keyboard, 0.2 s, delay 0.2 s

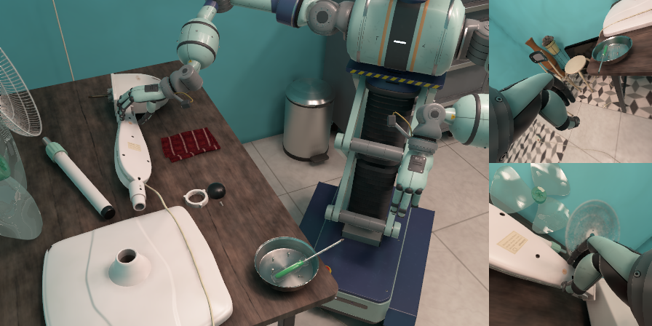R -342 889 1280, -48 88 2, -87 -47 -16, 40, tips 15 20 124, 21 75 126, 4 74 125, -13 75 121. L 365 860 878, 0 100 1, 37 0 93, 31, tips 15 -23 124, 24 -70 125, 7 -70 125, -10 -40 66. Camera 982, 0 64 77, 100 0 0

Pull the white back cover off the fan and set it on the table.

R> a1 r2 w3 k5 q4 l1 z22 thumb 0 -2 0 index 0 3 0 middle 0 3 0 ring 0 2 0
